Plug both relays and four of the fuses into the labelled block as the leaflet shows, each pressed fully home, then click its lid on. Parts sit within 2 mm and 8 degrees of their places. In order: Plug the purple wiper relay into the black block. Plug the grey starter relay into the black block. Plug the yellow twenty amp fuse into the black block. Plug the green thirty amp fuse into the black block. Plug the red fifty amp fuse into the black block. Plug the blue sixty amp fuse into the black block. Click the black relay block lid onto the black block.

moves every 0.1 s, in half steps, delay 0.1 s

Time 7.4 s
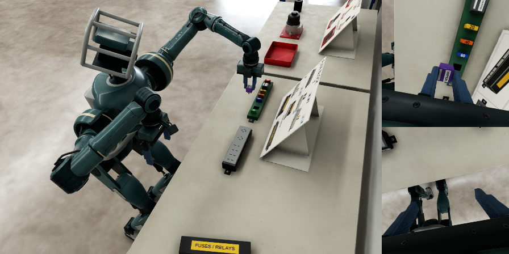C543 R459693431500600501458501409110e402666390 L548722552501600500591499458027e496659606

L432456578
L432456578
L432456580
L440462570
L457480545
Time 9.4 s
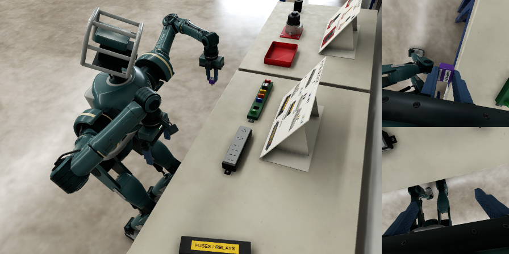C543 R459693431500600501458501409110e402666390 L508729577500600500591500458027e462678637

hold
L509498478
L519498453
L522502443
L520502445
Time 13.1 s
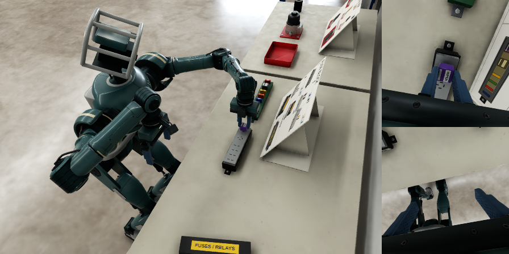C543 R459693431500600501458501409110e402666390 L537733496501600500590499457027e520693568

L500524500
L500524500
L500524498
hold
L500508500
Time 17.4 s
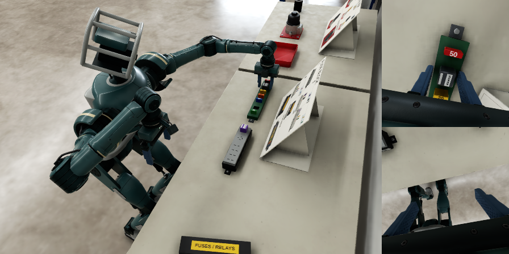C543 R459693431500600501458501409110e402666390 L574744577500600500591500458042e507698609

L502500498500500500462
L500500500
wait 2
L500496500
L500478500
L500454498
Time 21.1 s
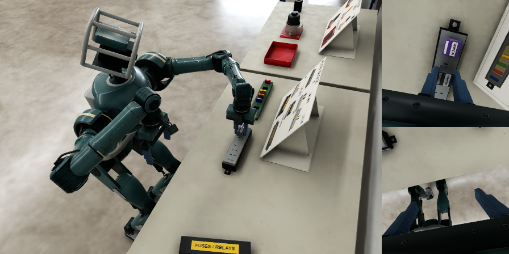C543 R459693431500600501458501409110e402666390 L532733486500600500591500458027e520690559

L500518500
L500512500
hold
L500504500
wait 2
L500512500
L500518500
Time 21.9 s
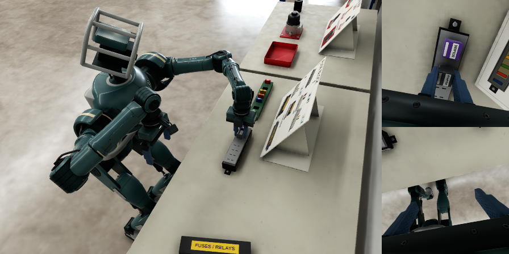C543 R459693431500600501458501409110e402666390 L532736486500600500591500457027e520691559

L500522500
L500524500
hold
hold
L500506500502500500500
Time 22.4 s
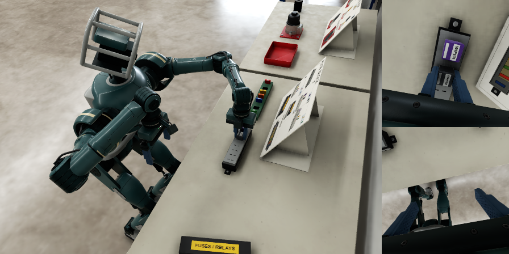C543 R459693431500600501458501409110e402666390 L532738486500600500591500458027e520692560

L500498500
L500496500
hold
hold
L500496500500500500510
L500496500500500500507
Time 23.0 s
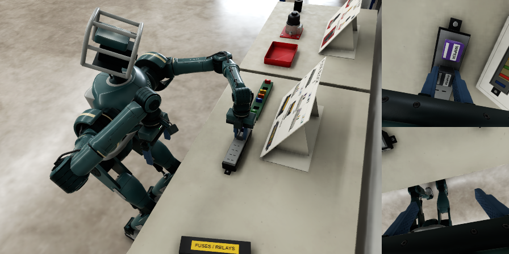C543 R459693431500600501458501409110e402666390 L532738486500600500591500458027e520692559

hold
hold
L500488504500500500513
L504462510
L515452532
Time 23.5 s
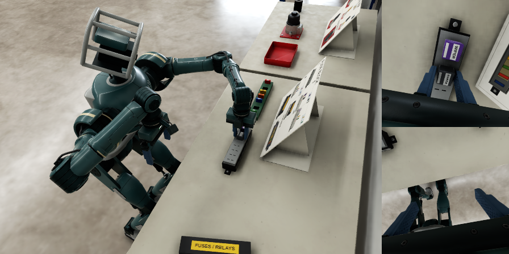C543 R459693431500600501458501409110e402666390 L532737486500600500591500458035e520691560

L530464565
L541482591e496494576
L545494601e492498582
L545500601e488502580
L545500599
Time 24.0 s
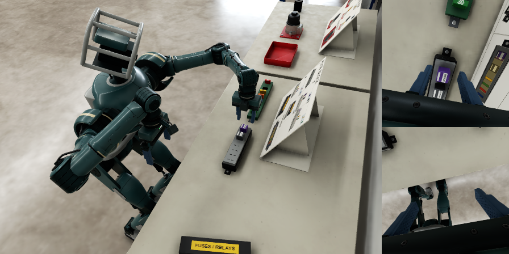C543 R459693431500600501458501409110e402666390 L541729504500600500591500458050e519688575

L545500601
L545500601
L545502601
L545500599
L545500599e477500549
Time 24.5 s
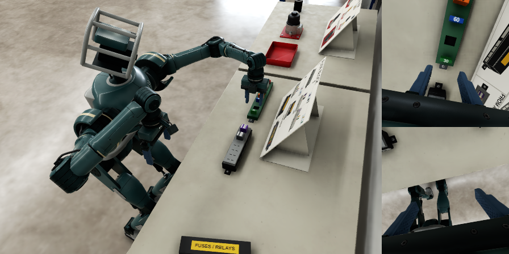C543 R459693431500600501458501409110e402666390 L553729531500600500590500457050e515691593

L545500599e477494543
L545502599
L545506599
L536526585
L526556557
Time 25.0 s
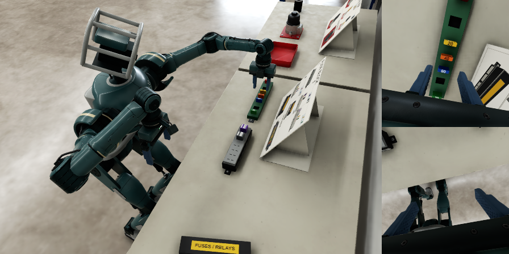C543 R459693431500600501458501409110e402666390 L566729557500600500590500457050e509691604

L515568532
L506562514
L502540504
L500518500
hold
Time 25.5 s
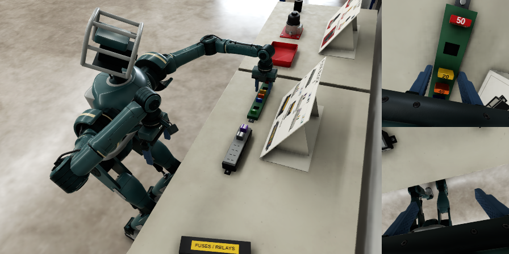C543 R459693431500600501458501409110e402666390 L570744566500600500590500457050e507696608

hold
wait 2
L502498498500500500492
L502498498500500500460
L502500498500500500460
L500500500500500500461
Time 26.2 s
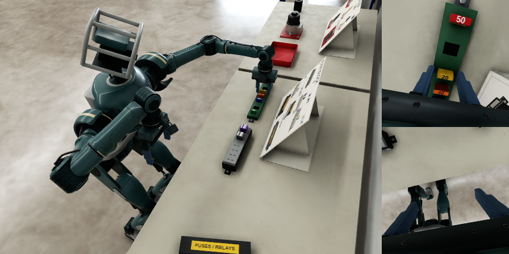C543 R459693431500600501458501409110e402666390 L570744566500600500591500458039e507696608

hold
L500498500
L500478500
L500454498
L496428492
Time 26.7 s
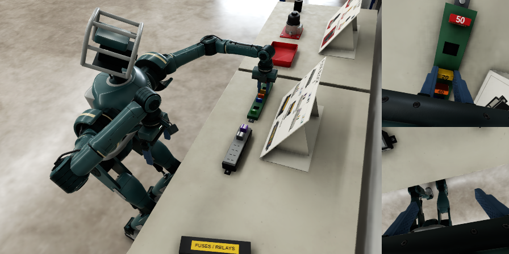C543 R459693431500600501458501409110e402666390 L570742566500600500591500458028e507696607

L491414482e510466484
L479426455e511468480
L468450429e515480474
L462478413e515490472
L457494407e517494468
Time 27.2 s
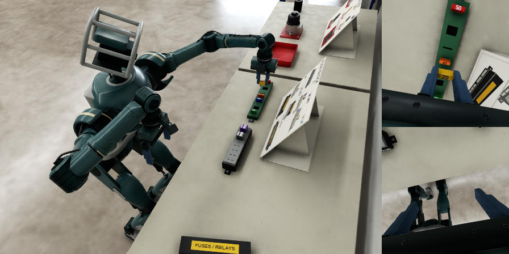C543 R459693431500600501458501409110e402665390 L566724557501600500591500458028e510689603

L457500405e517496466
L457500403e519496459
L457500405e523496449
L457500405e521496447
L457500405e518492443
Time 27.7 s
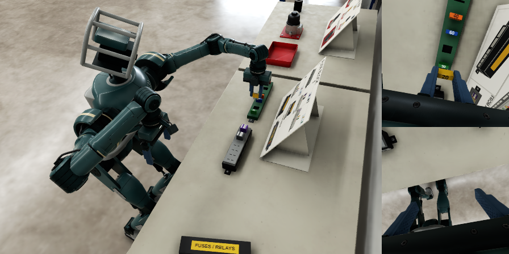C543 R459693431500600501458501409110e402666390 L554723531500600501591500458028e515688592

L457500405
L457500405
L457500405
L459500405
L459500405e506492422
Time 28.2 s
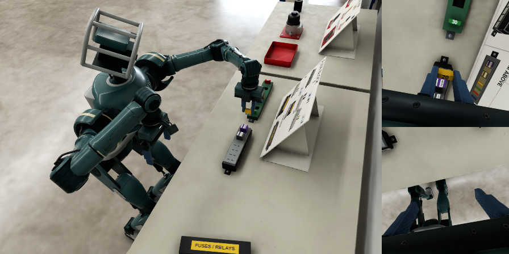C543 R459693431500600501458501409110e402666390 L542723506500600501591500458028e519686575

L457500405e500486422
L457502407498498500500
L462514415
L468526429
L481536457
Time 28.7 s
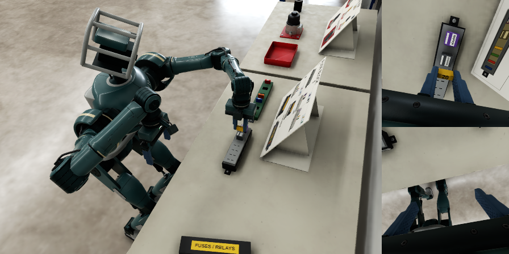C543 R459693431500600501458501409110e402666390 L530724481500600500591500458028e519685554

L491538482
L498526496
hold
hold
hold
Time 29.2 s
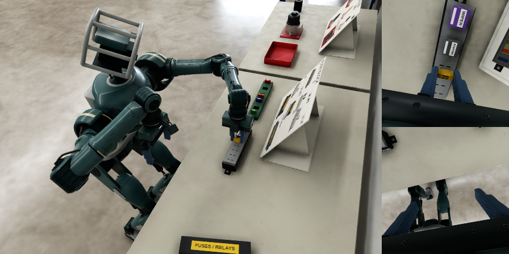C543 R459693431500600501458501409110e402666390 L527732475500600500591500458028e519688549

L500508502500502500500
L500516500
L500520500
L500518500
L500512500
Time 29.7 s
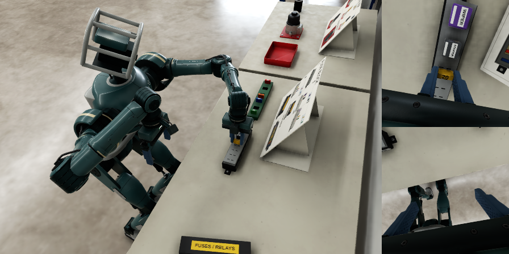C543 R459693431500600501458501409110e402666390 L527735475500600500591500458028e519690549

L500506500
hold
hold
L500512500
L500518500
L500522500
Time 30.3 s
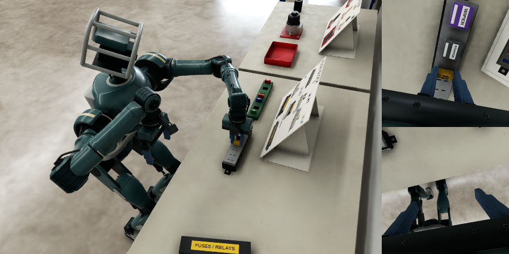C543 R459693431500600501458501409110e402666390 L527736475500600500591500458028e519691549

L500524500
L500524500
L500520500
L500506500
L500498500e500492496
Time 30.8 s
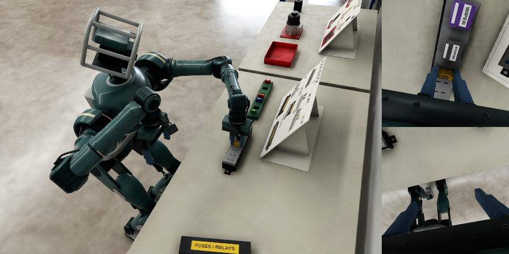C543 R458693431500600501458501409110e402666390 L527738475500600499591500458028e519692549

L500496500e500492498
Le500496498
hold
hold
L500496500500500500510
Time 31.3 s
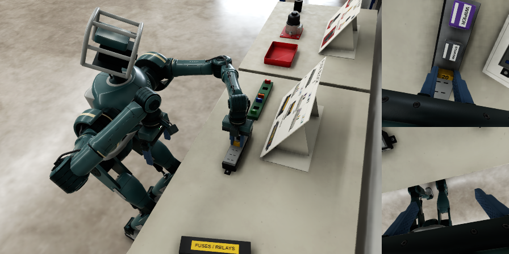C543 R459693431500600501458501409110e402666390 L527737475500600500591500458028e519691549

L500496500500500500507
hold
hold
L500498502500500500512
L502478506
L506456516
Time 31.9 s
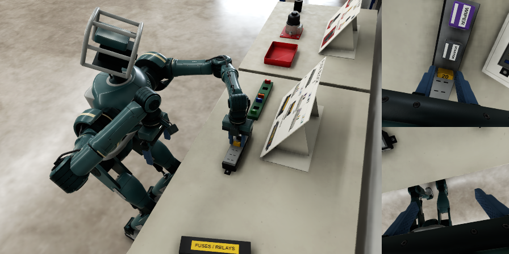C543 R459693431500600501458501409110e402666390 L527737475500600500591500458037e519691549

L519460545
L534476575
L543488591e504494582
L543496593
L541500595
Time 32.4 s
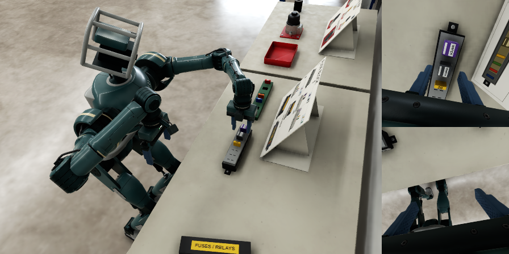C543 R459693431500600501458501409110e402666390 L534729489500600499591500458050e520688562

L541502595
L543502593
L543502593
L543506593e482500567
L538516587
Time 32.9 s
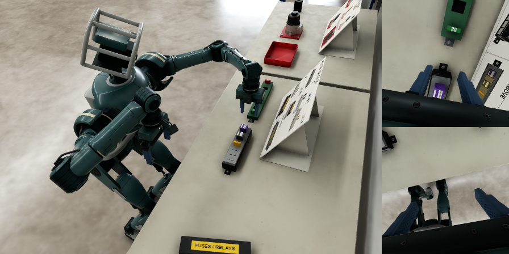C543 R459693431500600501458501409110e402666390 L546729514500600499591500458050e518690583

L530540565
L519564539502500500500
L509564520
L502548506
L500526500
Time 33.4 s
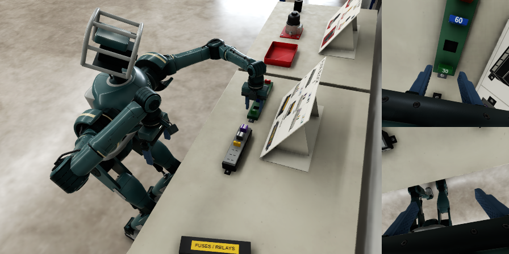C543 R459693431500600501458501409110e402666390 L553740529499600500591501458050e515695594

L500510500
hold
hold
L500498500500500500460
L500498500500500500460
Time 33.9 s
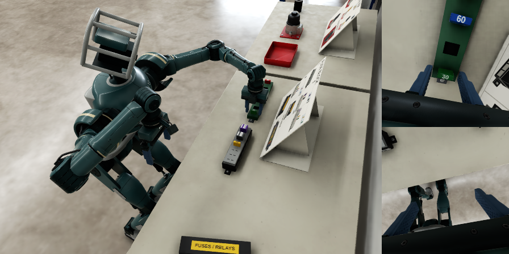C543 R459693431500600501458501409110e402666390 L553744530500600500591500458050e515696594

L500500500500500500460
L500500500500500500463
hold
hold
L500496500
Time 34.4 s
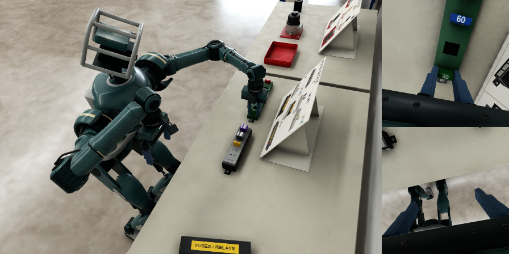C543 R459693431500600501458501409110e402666390 L553744530500600500591500457028e515696594

L500478500
L500456498
L496428492
L491414480e503460482
L479428453
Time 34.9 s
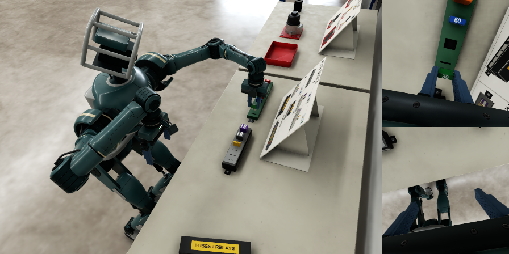C543 R459693431500600501458501409110e402666390 L552730528500600500590500457028e515690592

L468452427
L459478411500500500500
L457494407
L457502405
L457502403e510492424
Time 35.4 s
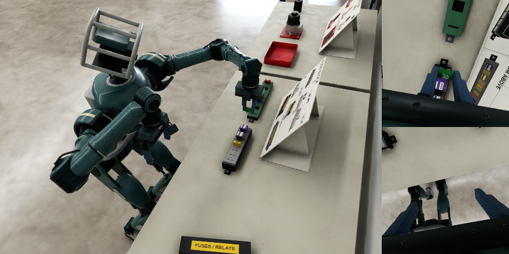C543 R459693431500600501458501409110e402666390 L542723508500600501591500458028e519687579

L457500403e504486424
L457500405
L457500405
L459502407
L462512415
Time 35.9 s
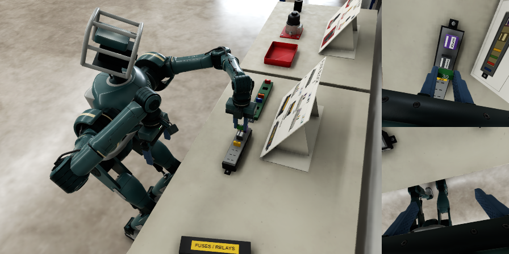C543 R459693431500600501458501409110e402666390 L531723482500600501591500458028e519684556

L468524427
L481534455
L491538480e498510490
L498526496e502508500
Le502506502
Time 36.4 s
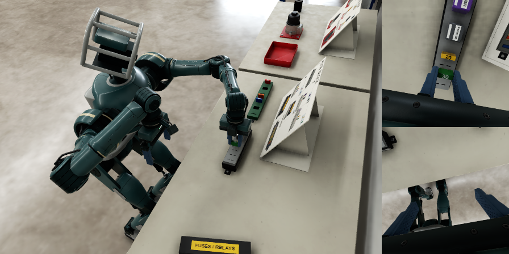C543 R459693431500600501458501409110e402666390 L525731469500600500591500458028e517687543

hold
hold
L500508500
L500516500
L500522500500498498500
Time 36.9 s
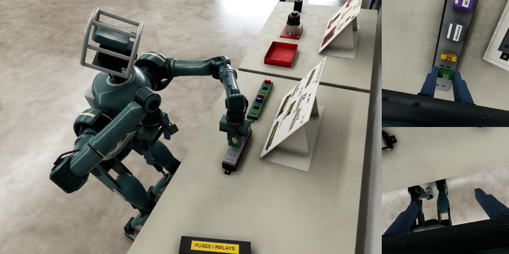C543 R459693431500600501458501409110e402666390 L525732469500600500591500458028e517688543

L500520500
L500512500500500500500
L500506500
hold
hold
L500512500
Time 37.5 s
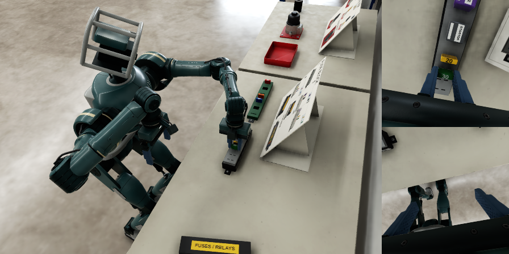C543 R459693431500600501458501409110e402666390 L525735469501600500591499458028e518690543

L500520500
L500522500
L500524500
L500524500
hold
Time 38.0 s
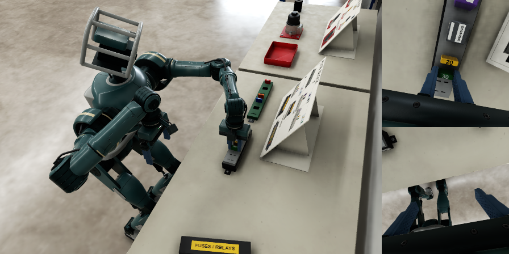C543 R458693431500600501458501409110e402666390 L524737469501600500591499458028e518691543

L500508500
L500500500
L500498500
hold
hold
L500498500500500500510
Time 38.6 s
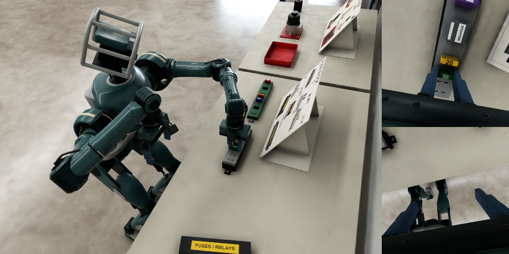C543 R459693431500600501458501409110e402666390 L525737469500600500591500458028e518691543

L500498500500500500507
hold
hold
L502486504500500500515
L504464510
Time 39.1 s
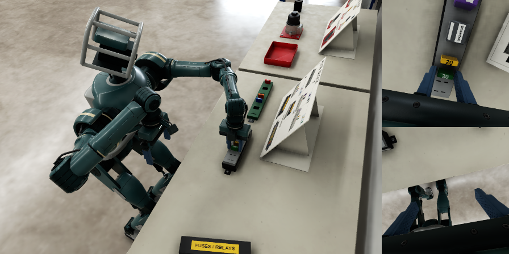C543 R459693431500600501458501409110e402666390 L525737469500600500591500458035e518691543

L515456532e503472532
L528468565
L541484589
L543494595
L543500595
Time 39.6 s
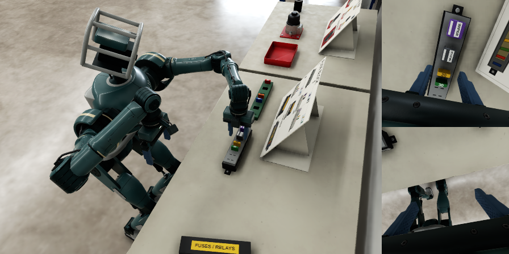C543 R459693431500600501458501409110e402666390 L530729481501600500591499458050e519687555

L543502595
L543502595e494500580
L543500595
L543498595
L543500595
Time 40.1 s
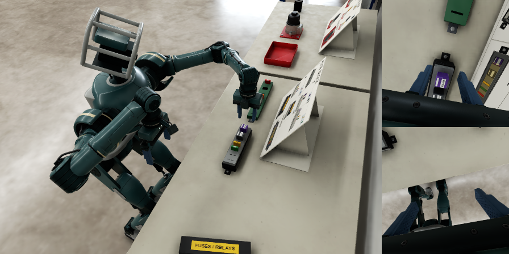C543 R459693431500600501458501409110e402666390 L542729507501600500591499458050e519688577

L543502595
L543500597
L543500595
L543500595e477498551
L543500595
